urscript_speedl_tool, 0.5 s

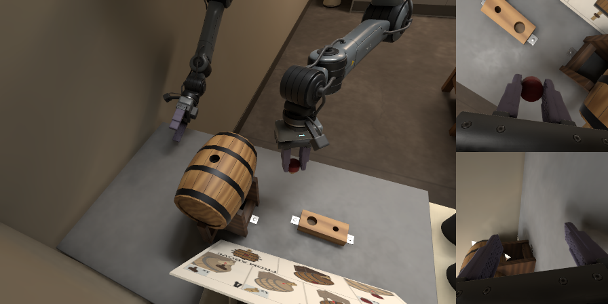R -238 581 595, -31 28 -91, -20 92 35, 94. L 122 490 361, 1 98 -18, -100 0 -6, 32. Base. Camera 1455, -7 76 64, 100 9 0

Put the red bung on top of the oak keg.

speedl(in_tool([0.000, 0.000, 0.000, 0.00, 0.00, 0.00]), a=5) # right
rq_move(0) # right
speedl(in_tool([0.082, 0.154, -0.157, -0.04, 0.00, 0.26]), a=5) # left
rq_move(255) # left
set_base([0.000, 0.000, 0.000])
